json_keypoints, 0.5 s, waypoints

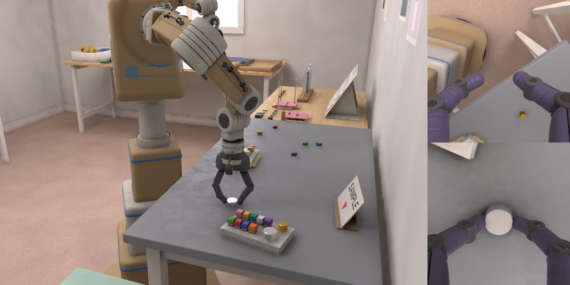R 165 -462 860, 0 0 -100, -89 46 0, 26, tips 0 -22 146, 0 21 146. L 306 320 1062, 0 1 -100, 94 33 0, 32, tips 0 24 147, 0 -24 147. Base. Camera -132 -1377 1378, 24 91 -34, 97 -26 -1
{"right": {"points": [165.3, -461.6, 979.9, 185.7, -472.2, 859.9, 144.8, -450.9, 859.9], "thumb": [0.0, -21.6, 145.7], "index": [0.0, 21.0, 146.2]}, "left": {"points": [305.9, 319.1, 1182.0, 330.1, 328.4, 1062.1, 281.5, 311.4, 1062.0], "thumb": [0.0, 24.2, 146.5], "index": [0.0, -24.0, 147.0]}, "base": [0.0, 0.0, 0.000]}

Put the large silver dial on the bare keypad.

{"right": {"points": [177.3, -423.6, 1033.9, 190.7, -430.6, 913.9, 164.0, -416.7, 913.9], "thumb": [0.0, 7.8, 131.4], "index": [0.0, -19.7, 122.6]}, "left": {"points": [305.7, 319.1, 1182.1, 330.1, 328.4, 1062.2, 281.2, 311.2, 1062.1]}}
